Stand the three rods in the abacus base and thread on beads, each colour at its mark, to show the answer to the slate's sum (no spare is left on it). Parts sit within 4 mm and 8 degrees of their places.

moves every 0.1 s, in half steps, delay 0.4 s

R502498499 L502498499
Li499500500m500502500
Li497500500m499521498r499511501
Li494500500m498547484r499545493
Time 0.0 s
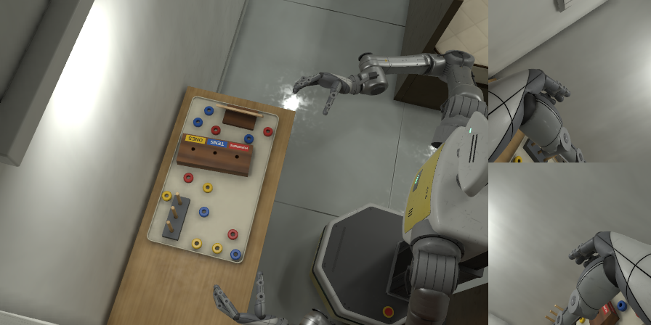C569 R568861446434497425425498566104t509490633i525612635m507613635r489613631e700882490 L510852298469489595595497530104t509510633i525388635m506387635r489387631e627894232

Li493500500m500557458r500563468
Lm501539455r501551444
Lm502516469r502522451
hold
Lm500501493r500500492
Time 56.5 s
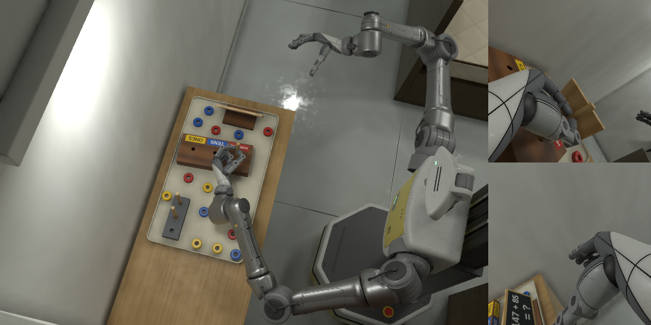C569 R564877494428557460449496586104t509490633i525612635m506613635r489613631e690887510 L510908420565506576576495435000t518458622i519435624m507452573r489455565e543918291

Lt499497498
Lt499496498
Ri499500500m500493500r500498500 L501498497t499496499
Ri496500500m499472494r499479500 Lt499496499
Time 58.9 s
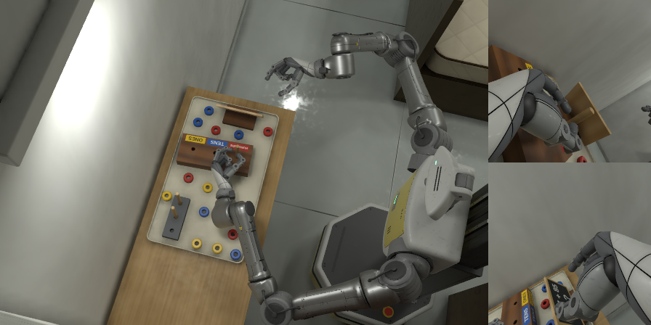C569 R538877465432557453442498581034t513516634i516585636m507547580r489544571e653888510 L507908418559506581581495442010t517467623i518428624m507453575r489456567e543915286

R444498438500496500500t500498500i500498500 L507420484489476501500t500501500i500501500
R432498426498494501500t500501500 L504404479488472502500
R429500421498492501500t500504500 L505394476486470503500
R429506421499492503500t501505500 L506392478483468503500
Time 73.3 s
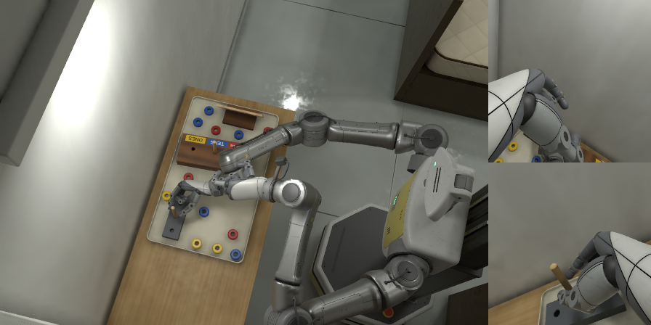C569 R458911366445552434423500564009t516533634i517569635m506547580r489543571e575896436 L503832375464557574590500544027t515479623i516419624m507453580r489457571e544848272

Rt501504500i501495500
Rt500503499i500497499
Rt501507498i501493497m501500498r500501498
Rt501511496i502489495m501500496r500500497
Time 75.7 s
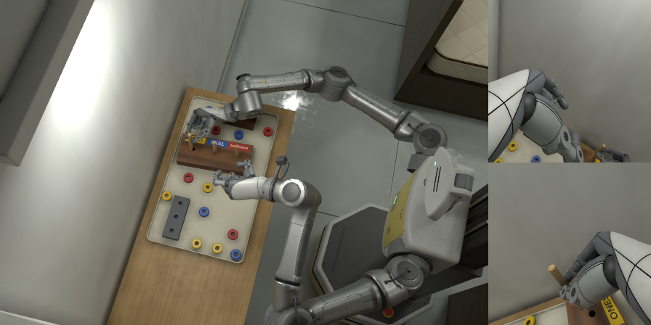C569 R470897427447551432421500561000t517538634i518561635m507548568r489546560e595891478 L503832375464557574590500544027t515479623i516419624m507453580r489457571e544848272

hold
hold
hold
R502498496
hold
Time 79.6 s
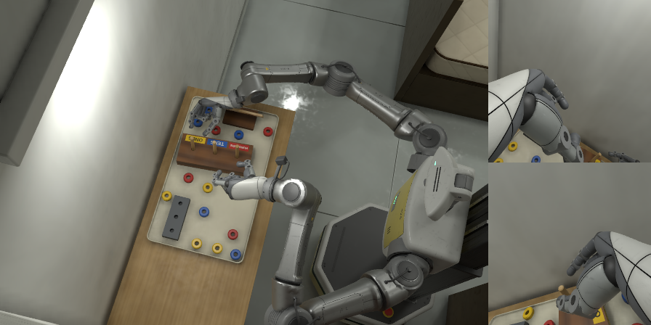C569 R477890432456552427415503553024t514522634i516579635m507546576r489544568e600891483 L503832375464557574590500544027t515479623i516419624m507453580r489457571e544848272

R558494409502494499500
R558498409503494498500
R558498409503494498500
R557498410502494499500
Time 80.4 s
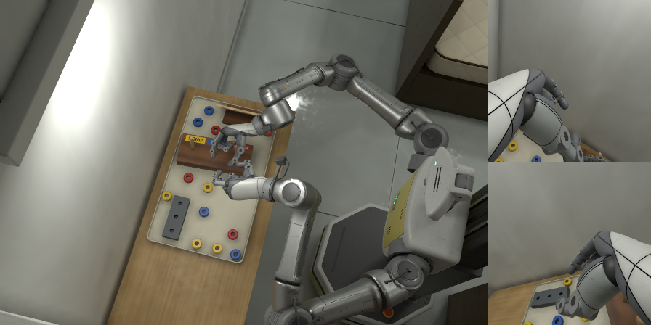C569 R498879397462554425412501547028t514520634i516581635m507547580r489543571e598880483 L503832375464557574590500544027t515479623i516419624m507453580r489457571e544848272

R532560431503494498500
R519582448502494499500
R505594465502494499500
R498600476502494499500
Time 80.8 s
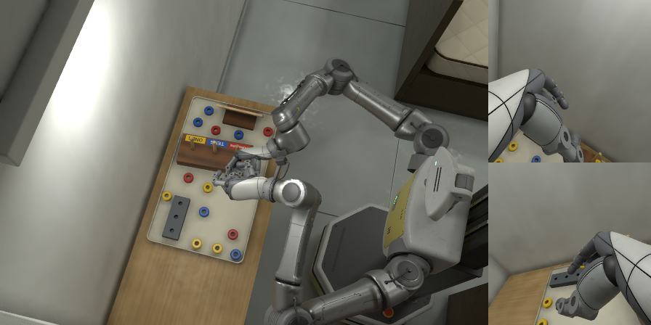C569 R510881378464556425410500543028t514520634i516581635m507547580r489543571e593879478 L503832375464557574590500544027t515479623i516419624m507453580r489457571e544848272

R495598480502494499500
R496590484503496501500
R496570489503498501500
R498552492
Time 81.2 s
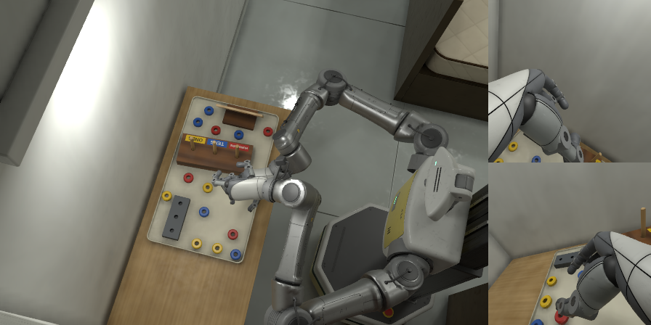C569 R513900367468557425408501539028t514520634i516581635m507547580r489543571e590887472 L502832375464557574590500544027t515479623i516419624m507453580r489457571e544848272

R501526495
R502506499500500500500
hold
hold
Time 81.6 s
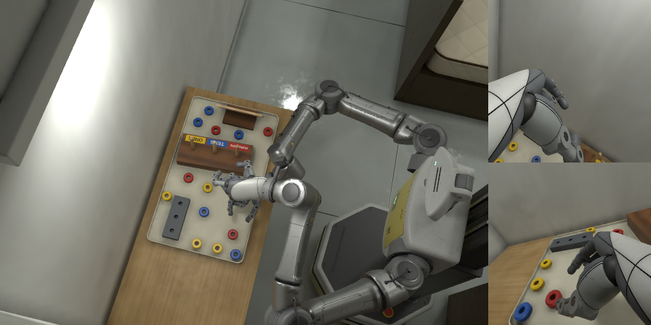C569 R511918364470559425407500537028t514520634i516581635m507547580r489543571e590899469 L503832375464557574590500544027t515479623i516419624m507453580r489457571e544848272

hold
hold
R502498503
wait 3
R495506482
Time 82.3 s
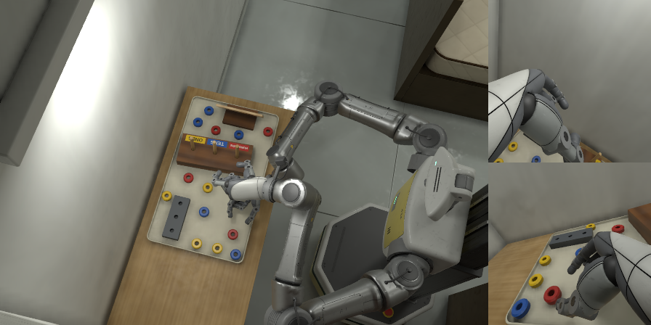C569 R511920363470559425407500537028t514520634i516581635m507547580r489543571e590901468 L503832375464557574590500544027t515479623i516419624m507453580r489457571e544848272

R486514464
R483522454
R485526458
R489528469
R494526481
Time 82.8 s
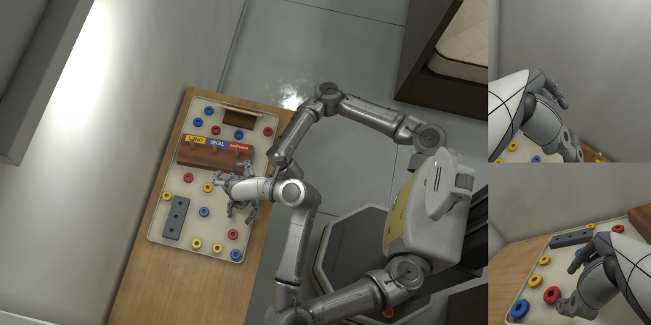C569 R511921362470559425407500537028t514520634i516581635m507547580r489543571e590901467 L503832375464557574590500544027t515479623i516419624m507453580r489457571e544848272

R499516491
hold
hold
hold
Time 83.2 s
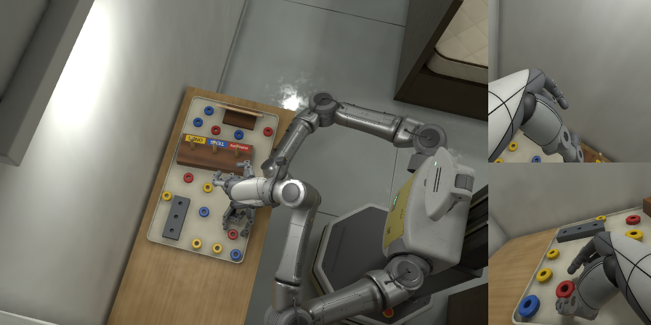C569 R507927353471559425407500536028t514520634i516581635m507547580r489543571e586905459 L502832374464557574590500544027t515479623i516419624m507453580r489457571e544848272

Rt500502500i500498500
Rt501505500i500495500
Ri500495500
Rt501504500i500495500
Rt501504500i500495500
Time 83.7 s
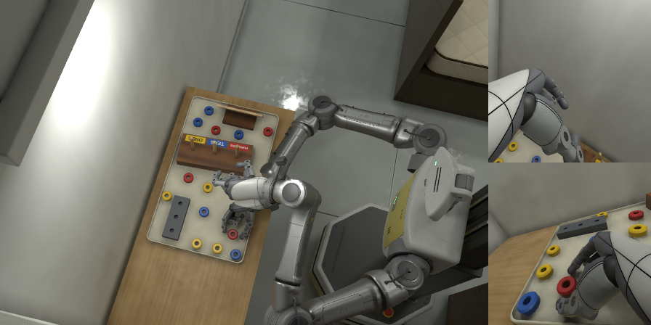C569 R507929352470559425407500537027t514520634i516581635m507547580r489543571e586907458 L503832375464557574590500544027t515479623i516419624m507453580r489457571e544848272

Ri500495500
Rt500501500i500498500
Rt500504499i501495499m500500499r500500499
Rt500509498i501491497m500500497r500500497
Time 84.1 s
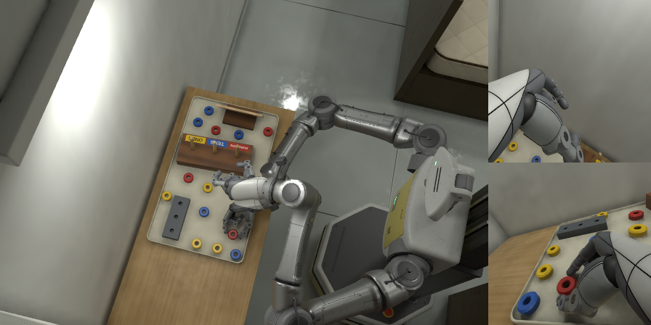C569 R507929352470559425407500537020t514525634i516575636m507547580r489543571e586907458 L503832374464557574590500544027t515479623i516419624m507453580r489457571e544848272

Rt501511498i502489497m500500496
R503494501t501511498r500500497
R503478501t501512498i501489498m500500497r500500497
R503458505t501512498m500500497r500500497
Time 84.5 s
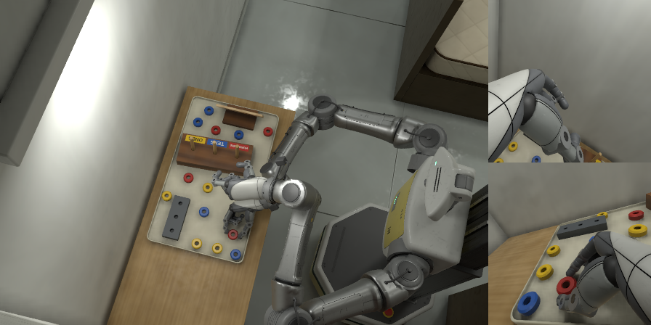C569 R507929352470559425407500537018t515526634i517573636m507547579r489544570e586907458 L503832374464557574590500544027t515479623i516419624m507453580r489457571e544848272

R506438519500504500500t501511497m500500497r500500497
R509424536500510500500t501511497m500500497r500501497
R513422550500516500500t501511497m500500497r500501497
R514422561500518500500t501511498m500500497
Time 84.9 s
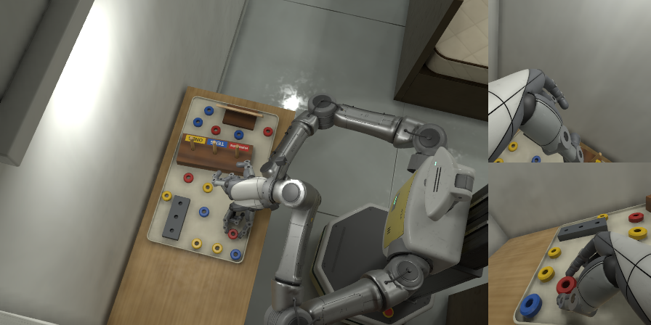C569 R507926352470559425407500537017t515527634i517573635m507547575r489544566e586906458 L502832375464557574590500544027t515479623i516419624m507453580r489457571e544848272

R514424565500518500500t501511498m500500497r500501498
R514426565500518500500t501511498m500501498
R516434572500520500500t501511498r499501499e519466537
R516444581500522500500t501511498m500501499r499501499e524474537
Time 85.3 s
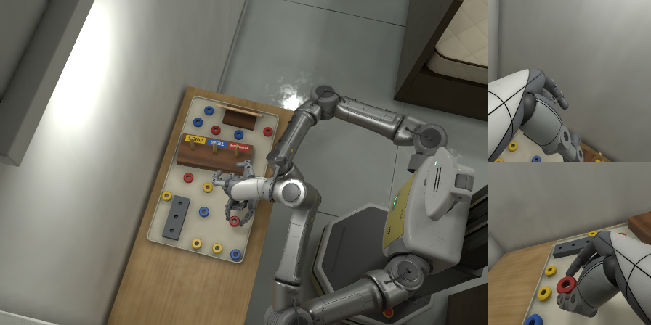C569 R508911361464559428411500545017t515527634i516573636m507547571r489545562e586897463 L503832375464557574590500544027t515479623i516419624m507453580r489457571e544848272

R518460589500522500500t501511498
R519474593502520499500t501511498
R520488595502520499500t501511497
R519498597500520500500t501511497
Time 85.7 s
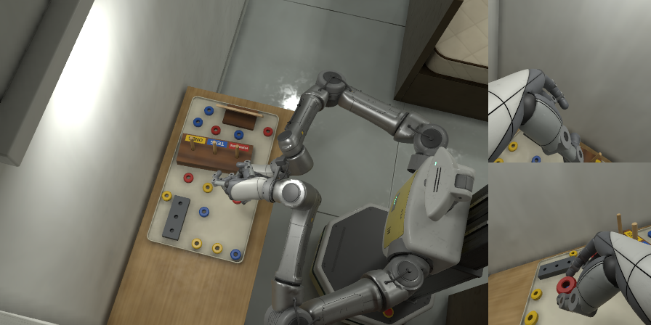C569 R511896376453558434418500557017t515527634i516573636m507548568r489546561e589888471 L503833374464557574590500544027t515479623i516419624m507453580r489457571e544848272

R519500597500520500500t501511497
R518502596500518500500t501511498
R517500590500518500500t501511498
R517500582500518500500t501511498
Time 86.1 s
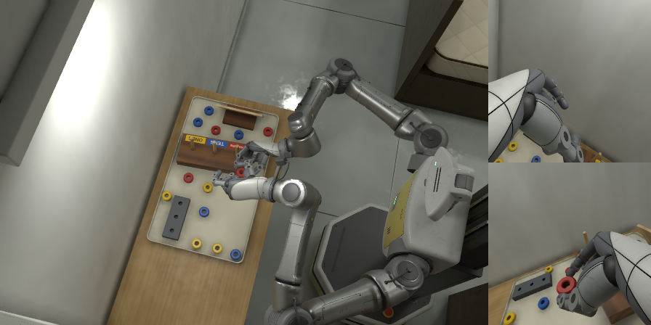C569 R514891397444559442428500569018t515527634i516573636m507548568r488546560e597884482 L503832375464557574590500544027t515479623i516419624m507453580r489457571e544848272

R514500565502514499500t501511498
R510500545502510499500t501511498
R504500523t501511498
R501498506t501511498
